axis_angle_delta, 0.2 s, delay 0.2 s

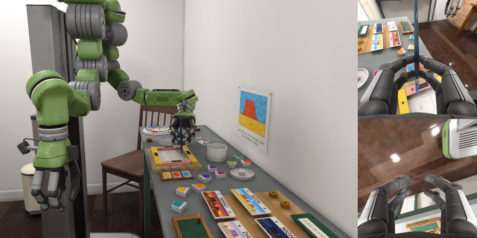R 116 -596 96, 0 0 -100, 18 98 0, 30, tips 18 -23 147, 18 22 146, -18 23 147, -18 -23 147. L 410 -184 129, -14 -85 -50, -99 16 0, 3, tips 19 8 146, 18 -11 146, -18 -10 146, -18 9 146. Base. Camera 381 -1184 413, 2 98 -20, 100 -2 1

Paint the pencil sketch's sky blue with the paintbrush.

right position: 0.0 0.0 0.0; gripper: 2.9; index: 0.0 0.0 0.0; middle: 0.0 0.0 -0.1; ring: 0.0 0.0 -0.1
left position: -1.3 8.8 -0.5; rotation: -0.17 0.51 -0.84 0.4; gripper: 0.0; thumb: -0.1 -2.4 -1.4; index: 0.0 3.7 -2.4; middle: 0.0 3.6 -2.4; ring: 0.0 -3.5 -2.3
base: 0.0 0.0 0.0
